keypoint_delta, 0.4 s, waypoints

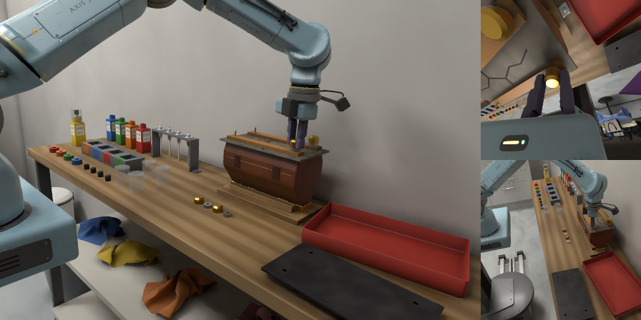R 136 164 714, 0 100 1, 43 1 -90, 23. Base. Camera 350, 1 28 96, 100 -5 0

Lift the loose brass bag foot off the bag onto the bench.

R506499508500501465502501537 B500500500
